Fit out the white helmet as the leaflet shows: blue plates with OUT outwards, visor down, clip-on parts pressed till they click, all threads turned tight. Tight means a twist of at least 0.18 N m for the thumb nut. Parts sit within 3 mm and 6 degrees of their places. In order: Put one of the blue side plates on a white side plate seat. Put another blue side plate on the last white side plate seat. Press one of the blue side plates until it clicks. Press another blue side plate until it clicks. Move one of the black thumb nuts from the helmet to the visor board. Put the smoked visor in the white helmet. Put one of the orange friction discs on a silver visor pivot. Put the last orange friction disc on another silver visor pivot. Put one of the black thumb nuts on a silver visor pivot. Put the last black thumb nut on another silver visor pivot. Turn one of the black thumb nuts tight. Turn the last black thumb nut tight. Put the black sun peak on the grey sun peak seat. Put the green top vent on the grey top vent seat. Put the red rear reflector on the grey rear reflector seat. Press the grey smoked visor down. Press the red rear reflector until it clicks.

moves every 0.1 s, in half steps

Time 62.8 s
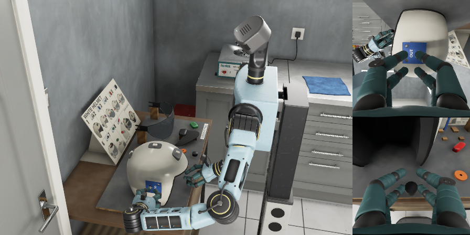C531 R518784585415550518522500598017t519484631i519516631m481519632r481481632e589747646 L478760529521534592402500522011t519514631i519486631m481486631r481514631e539718472

R542462566502498511500m500484495r500515495
R538466593502498513500e526476597
R527472623504502512500m500484494r500516494e522466615
R518480643m500483494e519452624
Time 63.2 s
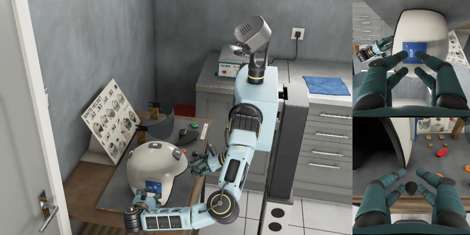C531 R523778599412544518521501598017t519484631i519516631m481519632r481481632e593744660 L478760529521534592402500522011t519514631i519486631m481486631r481514631e539718472

R506490647502504501500r500517494e515444621
R500500639500504494500m500482494e511438610
R497512612500504489500m500482493
R498520587498502489500r500518493
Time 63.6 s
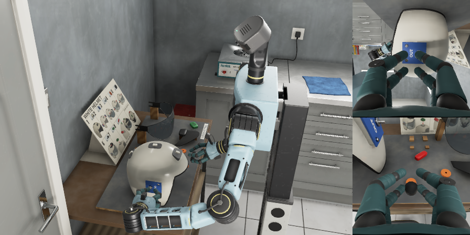C531 R523779620414547519522500598017t519484631i519516631m481519632r481481632e595735678 L478760529521534592402500522011t519514631i519486631m481486631r481514631e539719472

R500524553m500481493
R500522528r500519493
R502516511
Rm500480492r500520492
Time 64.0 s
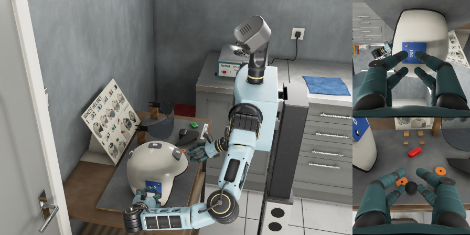C531 R522782625415550519522501598017t519484631i519516631m481519632r481481632e595732682 L478760529521534592402500522011t519514631i519486631m481486631r481514631e539719472

hold
Rr500521492
Rm500479492
Rm500479491
R502502501m500478491r500522491
R502508501
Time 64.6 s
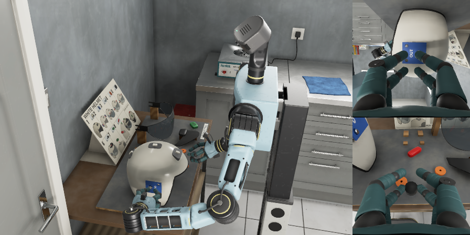C531 R522782625415550519522500597017t519484631i519516631m481519632r481481632e596732682 L478760529521534592402500522011t519514631i519486631m481486631r481514631e539718472

R502514501r500523491
R502522501501500498500
R502524501m500477490
R502526501r500524490
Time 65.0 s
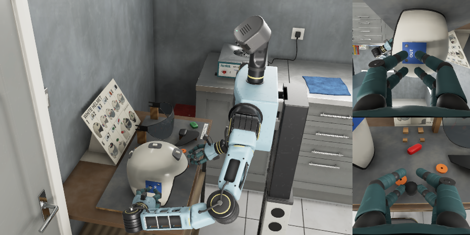C531 R522785625416550519522500597017t519484631i519516631m481519632r481481632e595732682 L478760529521534592402500522011t519514631i519486631m481486631r481514631e539718472

R502520501
R502516501m500476490r500525490
hold
Rm500475489r500525489
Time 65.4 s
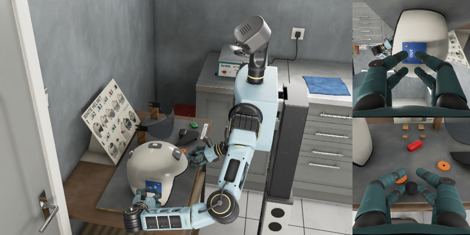C531 R522788625416550519522500597017t519484631i519516631m481519632r481481632e595733681 L478760529521534592402500522011t519514631i519486631m481486631r481514631e539718472

Rr500526489
hold
Rr500526488
Rm500474488r500527488
Rt500494500i500506500m500480490r500521490
Rt500488500i500512500m500487492r500514492
Rm500489492r500512492
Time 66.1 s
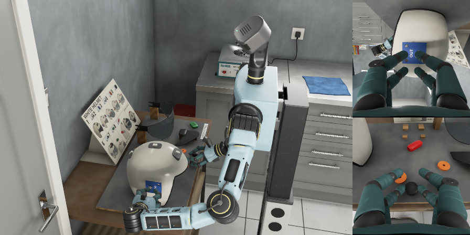C531 R522788625416550519522500597032t519476631i519523631m481519630r481481630e595733681 L478760529521534592402500522011t519514631i519486631m481486631r481514631e539718472

Rm500490494r500511493
Rm500491495r500509494
Rm500493497r500507496
Rm500494498r500506497
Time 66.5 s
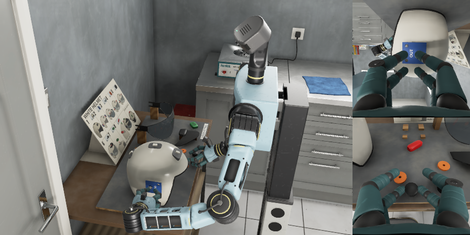C531 R522788625416550519522500597040t519472631i519528631m481520628r481481628e595733681 L478760529521534592402500522011t519514631i519486631m481486631r481514631e539718472

Rm500496499r500504499
Rm500498500r500503500
Rm500499500r500501500
Rm500501501r500500501
Rm500502501r500498501
Rm500503501r500497501
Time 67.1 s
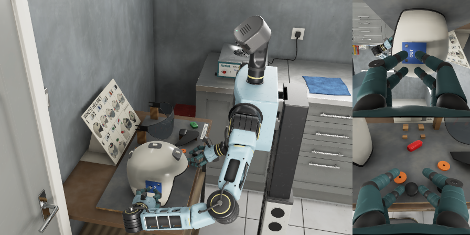C531 R522788625416550519522500597040t519472631i519528631m481521629r481479629e595733681 L478760529521534592402500522011t519514631i519486631m481486631r481514631e539718472

Rm500505501r500495502
Rm500506501r500494502
Rm500505501r500495501
hold
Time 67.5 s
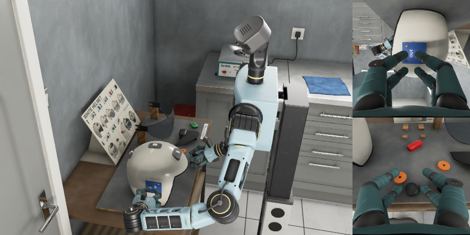C531 R522788625416550519522500597040t519472631i519528631m481527630r481474631e595733681 L478760529521534592402500522011t519514631i519486631m481486631r481514631e539718472

Rr500498500
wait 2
R502496501
R502490501
R504482501
